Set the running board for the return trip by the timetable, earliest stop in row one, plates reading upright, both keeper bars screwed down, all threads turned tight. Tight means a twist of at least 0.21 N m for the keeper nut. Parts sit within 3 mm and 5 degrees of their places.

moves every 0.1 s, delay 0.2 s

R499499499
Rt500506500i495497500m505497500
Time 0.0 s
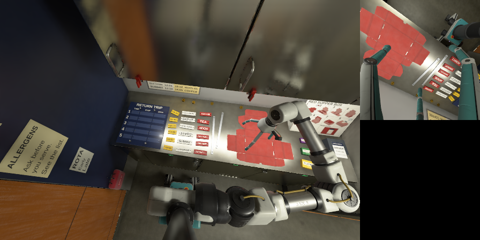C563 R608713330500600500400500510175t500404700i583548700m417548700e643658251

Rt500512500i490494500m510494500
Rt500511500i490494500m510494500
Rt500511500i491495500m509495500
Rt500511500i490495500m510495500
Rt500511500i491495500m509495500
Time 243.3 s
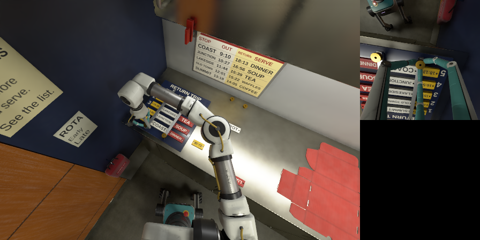C563 R449693340500600501453500588022t500483699i516508699m485509699e530628303

R500500499500576501500
R500499499500576501500
R500499500500576500500e498492497
R500499500500577500500i488496496m508496497
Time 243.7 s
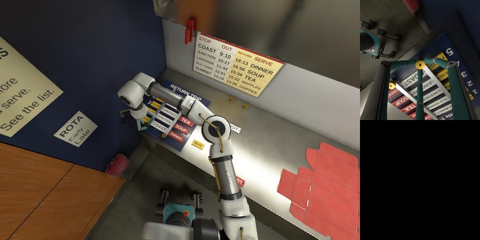C563 R449693340499600500548500588022t500483699i516508699m485509699e531626302

R500499500500577500500
R500500499500577500500t500509497i486496496m509495496
R500499499500576500500t500510497i485495496m511494496
R500499499500576500500t500511497i484494495m513494496
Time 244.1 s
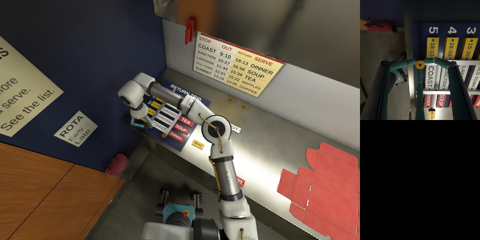C563 R449693340500600500596500529022t500483699i516508699m485509699e530623301

R500499499500576500500
R500499499500577500500i485493495e497490495
R501499499500577500500
R501499499500576500500
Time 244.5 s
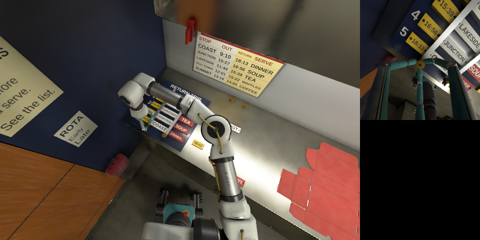C563 R449693340500600500583500444021t500483699i515509699m485508699e530620300

R501499498500576500500
R501499498500576500500
R500499498500576500500
R500499498500576500500
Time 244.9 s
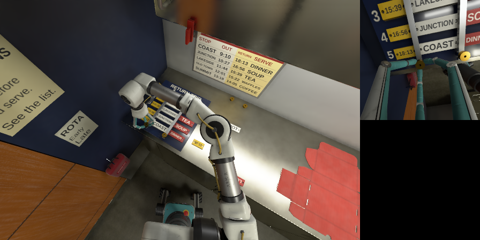C563 R449694341500600500509500400022t500483699i515509699m485508699e529617299

R500499498500577500500e495490494
R500499498500577500500
R500499498500576500500t500507498i490495497m510497497
R500499498500576501500i489494497m511496497
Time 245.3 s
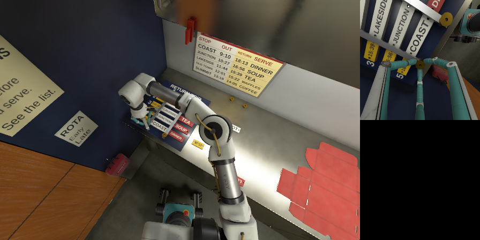C563 R449693340500600501421500439021t500484699i515509699m485509699e528613296

R500499498500572501500i489495497m510496497
R499499498500552500500
R499499498500528500500i487494496m511495496
Rt500506498i489494496m510495497
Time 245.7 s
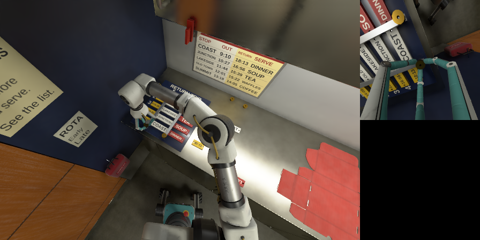C563 R449693340500600500400500509022t500483699i515509700m485509699e526609294

Rt500507498i488494496
Rt500508498i487494496m512495496
R499499499t500507498i488495496m511495496
R499499499500500500500t500504499i494497498m505498498
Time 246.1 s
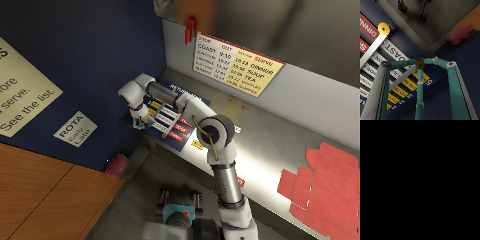C563 R449693340500600500403500524022t500483699i515509700m485509699e526608294

Rt500500499i500499500m500500501
R499499499500487500500t500499500i501500500m499500500e499504502
R499499499500464500500t500499500i501501500m499501500
R500500499500442500500t500498500i502501500m499502499
R500499499500430500500t500497500i502502500m498502500
R500499499501426499500i503502500m498501500
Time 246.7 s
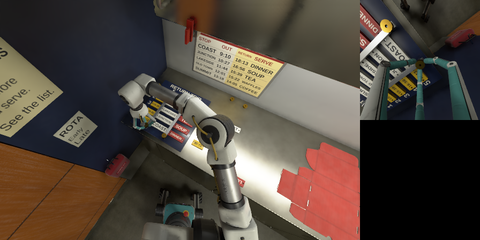C563 R449693340499600500400499501026t500481699i517510700m482510700e527610295

R499499499501425499500t500498500
R499499499501425499500e501512506
R499499500500425500500
R500499499500425500500
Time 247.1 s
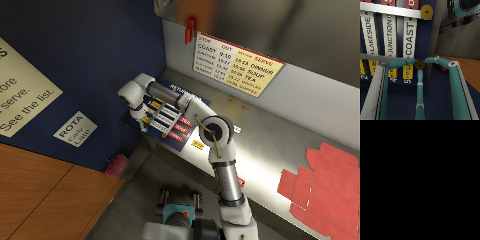C563 R449693340500600501434500425032t500478699i520512700m481511699e528614297

R500500499500425500500
R500500499500424499500
R499499499501424499500
R499498499501424500500
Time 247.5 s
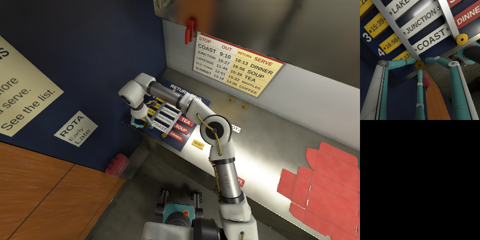C563 R449694340500600500526500403032t500478699i520512700m481511699e529618300

R499499499500425500500
R500499499500425500500e500509504
R499499499500425499500
R499499499501424500500
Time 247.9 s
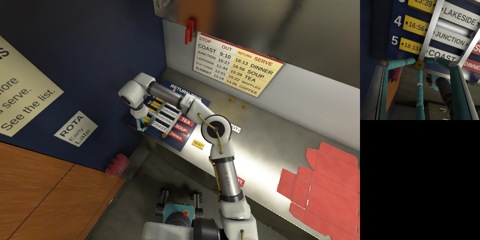C563 R449693340500600500591500458032t500478699i520512700m481511699e530622301

R499499499500424500500
R500499499500424500500
R500499499500424500500
R499499499500425500500
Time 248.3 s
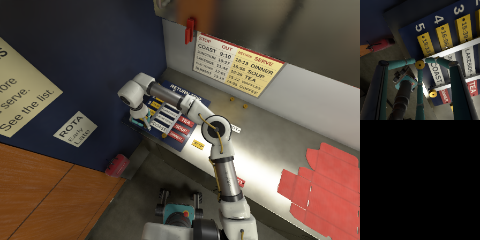C563 R449693340500600500590500544032t500478699i520512700m481511699e530624301

R499499498500425500500
R499499499501425499500e498505501
R499499499501424500500
R500499499500424500500
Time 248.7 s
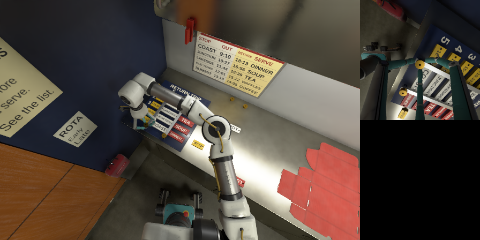C563 R449693340500600500524500597032t500478699i520512700m481511699e530627302

R500499499500424499500
R500500499500438499500
R499499499500461500500
R499499498500482500500
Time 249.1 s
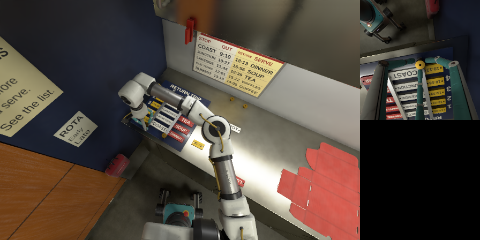C563 R449693340500600500443500582032t500478699i520512700m481511699e530629303

hold
hold
hold
Rt500501500i497498499m502499500
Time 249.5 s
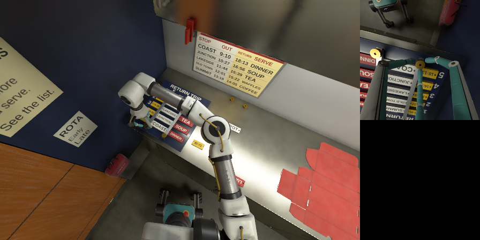C563 R449693340500600500430500572032t500478699i520512700m481511699e531629303

Rt500503500i495497499m504497500
Rt500503501
Rt500503500i496498500m504497500
Rt500504500i501500500m499500500
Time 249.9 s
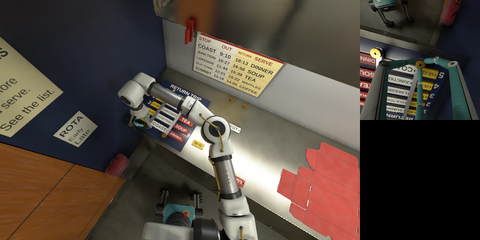C563 R449693340500600500431500572026t500480699i517510699m483510700e531629303

Rt500505500m499500500
Rt500499500i498499499m502499499
Rt500503498i493496498m508495497
Rt500508497i488493496m513493496
R499499499t500510497i485491495m515491495
R499499499500504500500
R499499499500525500500m514492495
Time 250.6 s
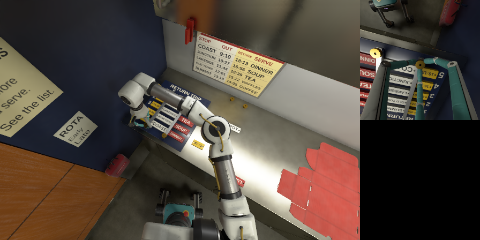C563 R449693340500600500431500572022t500484699i516509699m485509699e531629303

R499499499500548500500
R499499499500566500500i486493495
R499500499500573500500e499495498
R499500499500576500500
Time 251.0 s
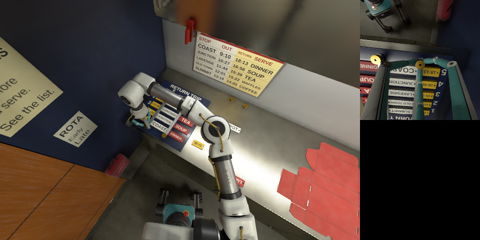C563 R449693340500600500458500591022t500483699i516508699m485509699e530628303

R499500499500576500500
R499500499500576500500
R499500499500576500500
R499499499500577500500
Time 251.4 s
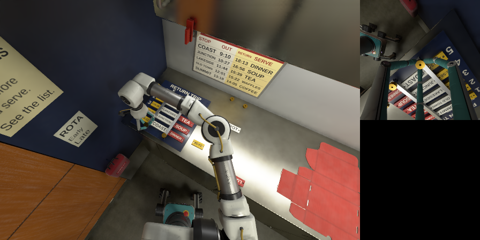C563 R449693340500600500543500590022t500483699i516508699m485509699e530626302

R500499499501577500500e500491497
R500499499501576500500i485494495m513491495
R500499500500576500500
R500499500500576500500
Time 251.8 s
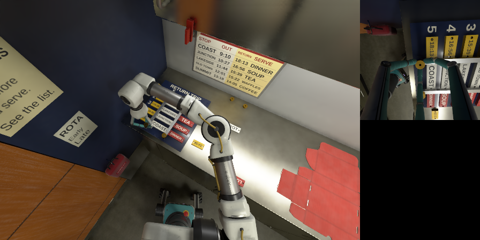C563 R449693340500600500597500524022t500483699i516508699m485509699e530623301

R500500500500577500500
R500500499500577500500e496491497
R500500499500577500500
R500499499500576500500
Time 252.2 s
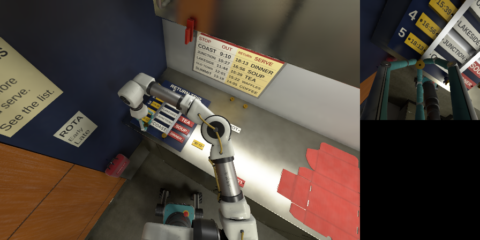C563 R449693340500600500580500440022t500483699i515509699m484508699e530620300

R500499499500576500500
R500499499500576500500
R500499499500576500500t500510497i487493496
R500499499500576500500
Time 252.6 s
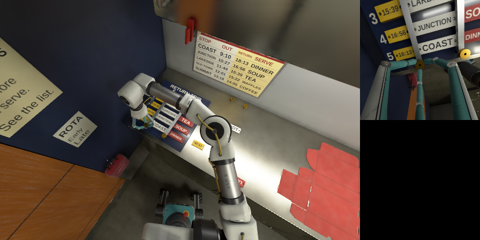C563 R449693339500600500492500400022t500483699i515509699m484508699e529616298

R500500499500577500500e495488493
R500499499500577500500
R500499498500577500500
R500499498500576500500
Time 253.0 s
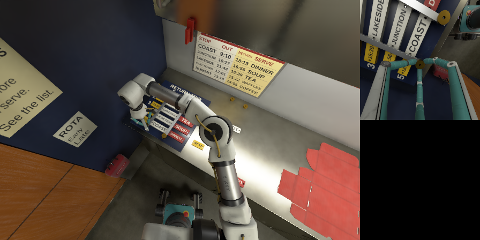C563 R449693340500600500418500443022t500483699i516509699m484508699e527612296

R500499498500572500500
R500499498500551500500
R500499499500528500500
hold
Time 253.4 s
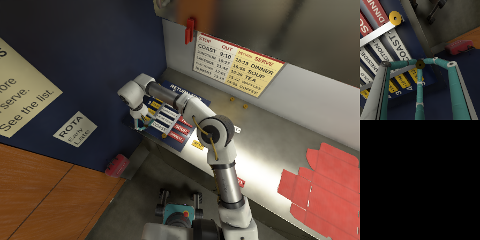C563 R449693339500600500401500514022t500483699i516509699m484508699e526608293

hold
hold
hold
Rt500505499i493496498m507496498
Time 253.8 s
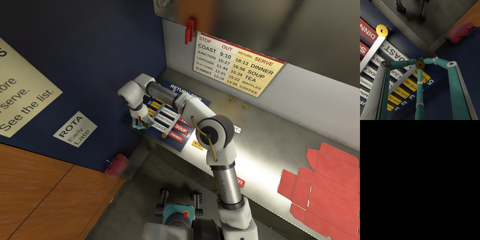C563 R449693340500600500404500529022t500483699i516509699m484508699e525608293

R499500498500496500500t500501500i499500500m500500501
R499500498500476500500t500499500i501501500m499500500
R500500499500452500500t500498500i501501500m499500500
R500499499500434500500t500498500i502501500m499501499
R500499499500427500500t500498500i502501500m498501500
R499499499501425500500
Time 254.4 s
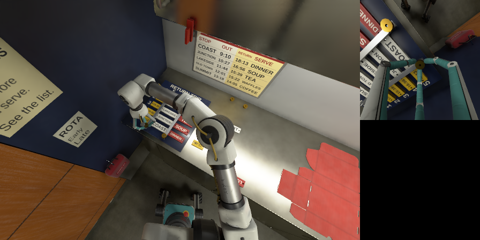C563 R449693339500600500400500497026t500481699i517510699m482509700e527610295

R499499499501424500500t500498500i501500500m499501500
R499499499500424500500i501500500m499501500e503512507
R500499499500424499500
R500499499500424499500t500499500m500501500
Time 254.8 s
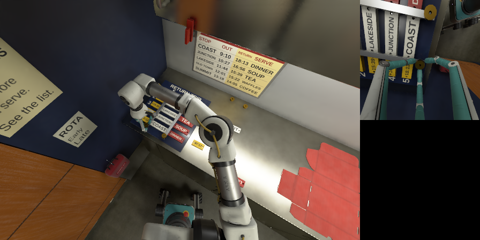C563 R449693339499600500448500415031t500478699i519511700m481510700e529615297

R499499499500423500500m500501500
R500499499500423500500
R500499499501424500500
R499499499501424500500
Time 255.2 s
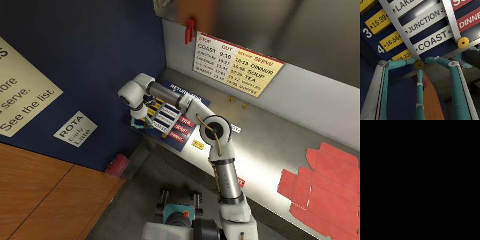C563 R449693340500600500523500403032t500477699i520511700m480511700e529619299

R499499499501424500500
R499500499500424500500e499508503
R500499499500424499500
R499499499500424500500
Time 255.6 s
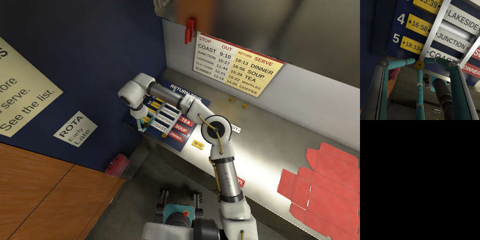C563 R449693340500600500594500466032t500477699i520511700m480511700e530622301

R499499499500423500500
R500500499500424500500
R500499499501424500500
R499499498501424500500
